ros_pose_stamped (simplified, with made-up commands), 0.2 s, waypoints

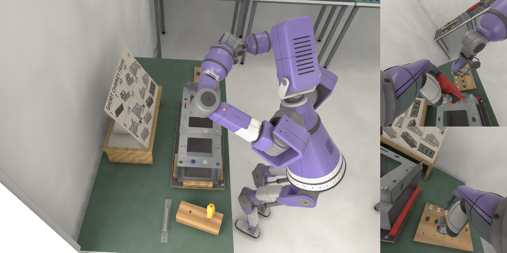R 560 -211 150, -1 6 -100, 95 32 1, 11, tips 18 29 106, 18 65 108, 6 43 74, -10 40 66. L 488 -80 353, 1 -1 -100, -77 63 -2, 36, tips 16 -21 124, 24 -72 125, 7 -71 125, -10 -43 55. Base. Camera 29 902 1211, 32 -53 -78, -83 -55 3
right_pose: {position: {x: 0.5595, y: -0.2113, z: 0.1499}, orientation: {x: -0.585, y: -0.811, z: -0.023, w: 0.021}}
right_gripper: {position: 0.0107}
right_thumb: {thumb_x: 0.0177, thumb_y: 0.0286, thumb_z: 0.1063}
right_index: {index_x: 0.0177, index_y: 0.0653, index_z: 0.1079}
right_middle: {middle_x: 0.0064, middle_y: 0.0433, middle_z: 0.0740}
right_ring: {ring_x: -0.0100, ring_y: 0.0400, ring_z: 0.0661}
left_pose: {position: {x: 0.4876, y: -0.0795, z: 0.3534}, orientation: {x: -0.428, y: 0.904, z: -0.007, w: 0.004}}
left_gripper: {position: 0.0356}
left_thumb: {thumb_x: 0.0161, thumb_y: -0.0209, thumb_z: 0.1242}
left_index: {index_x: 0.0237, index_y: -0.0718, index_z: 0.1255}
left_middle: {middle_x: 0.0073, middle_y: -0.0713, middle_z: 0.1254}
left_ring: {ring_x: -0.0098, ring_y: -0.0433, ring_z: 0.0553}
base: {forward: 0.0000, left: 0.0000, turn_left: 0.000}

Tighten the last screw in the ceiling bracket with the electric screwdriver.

right_pose: {position: {x: 0.5594, y: -0.2112, z: 0.1499}, orientation: {x: -0.585, y: -0.811, z: -0.023, w: 0.021}}
right_gripper: {position: 0.0106}
right_thumb: {thumb_x: 0.0177, thumb_y: 0.0284, thumb_z: 0.1063}
right_index: {index_x: 0.0177, index_y: 0.0651, index_z: 0.1072}
right_middle: {middle_x: 0.0063, middle_y: 0.0433, middle_z: 0.0735}
right_ring: {ring_x: -0.0099, ring_y: 0.0401, ring_z: 0.0656}
left_pose: {position: {x: 0.4922, y: -0.0794, z: 0.3524}, orientation: {x: -0.428, y: 0.904, z: -0.006, w: 0.008}}
left_gripper: {position: 0.0201}
left_thumb: {thumb_x: 0.0210, thumb_y: -0.0622, thumb_z: 0.1080}
left_index: {index_x: 0.0212, index_y: -0.0501, index_z: 0.1192}
left_middle: {middle_x: 0.0059, middle_y: -0.0513, middle_z: 0.1175}
left_ring: {ring_x: -0.0098, ring_y: -0.0428, ring_z: 0.0557}
